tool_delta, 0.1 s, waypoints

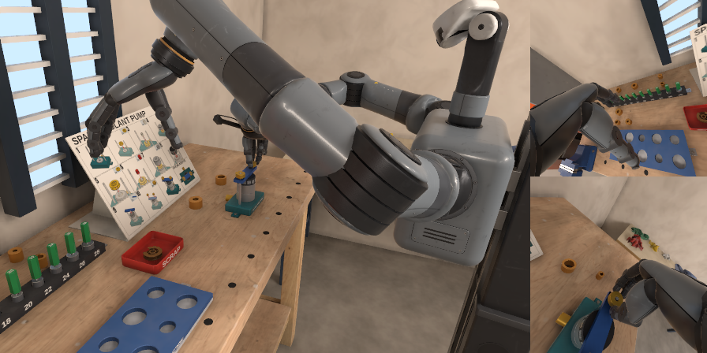R -20 456 1140, 0 100 0, 32 0 95, 23, tips 14 26 123, 25 67 124, 6 64 123, -14 43 56. L -195 215 599, 0 100 0, 98 0 19, 96, tips 17 13 122, 29 -106 123, 6 -107 125, -18 -107 121. Base. Camera 588, 2 41 91, 100 -5 0

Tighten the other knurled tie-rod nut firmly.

R502500498500500497502t500499500i500502500m500502500r500500500 L501500501500500500500
